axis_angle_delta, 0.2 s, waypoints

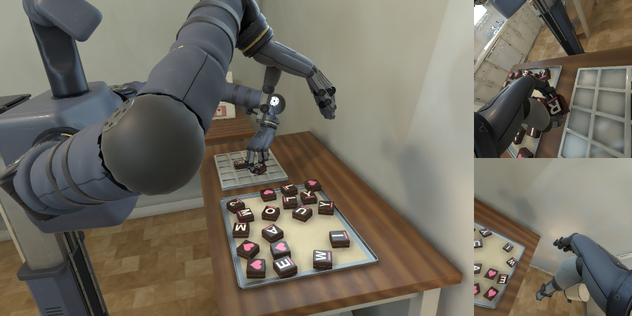R 489 -141 408, 0 0 -100, 100 0 0, 96, tips 15 -12 123, 21 106 124, 4 106 125, -13 107 122, -28 104 102. L 454 344 75, 1 -1 -100, 67 74 -1, 38, tips 15 -20 124, 24 -73 125, 6 -73 125, -10 -41 61, -21 -40 55. Camera 374 -742 601, 1 91 -41, 99 -5 -10

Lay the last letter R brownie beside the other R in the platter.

right position: 0.0 0.0 0.0
left position: -2.7 4.6 -0.2; rotation: 0.05 0.00 -1.00 21.5; gripper: 2.3; thumb: 0.0 -0.3 0.0; index: 0.0 0.2 0.0; middle: 0.0 0.1 0.0; ring: 0.0 0.0 0.0; little: 0.0 0.0 0.0
